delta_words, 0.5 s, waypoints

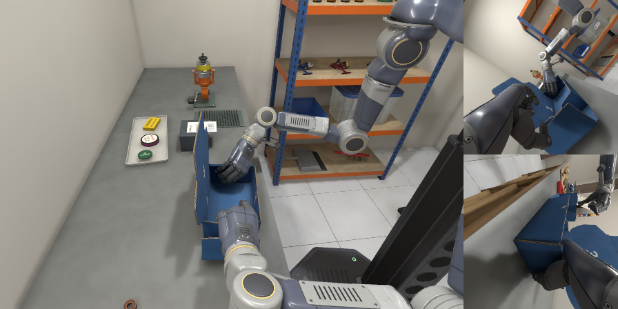R -17 591 635, -68 73 2, -1 2 -100, 4, tips 16 35 125, 20 54 124, 4 54 125, -12 54 122, -28 53 109. L 10 485 351, -26 82 51, -14 49 -86, 24, tips 16 -20 107, 16 -74 108, 6 -43 74, -10 -41 65, -21 -39 59. Base. Camera 616, 1 61 79, 100 -1 0

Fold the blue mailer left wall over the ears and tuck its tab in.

R right 3 down 10 near 1 tipright 1 close 4t509524491i500491496m500495498r500498499l500499500 L left 1 near 2 tipaway 1 cw 1 open 1t501501501i500499502m500500500r500500501l500500500 B500500500
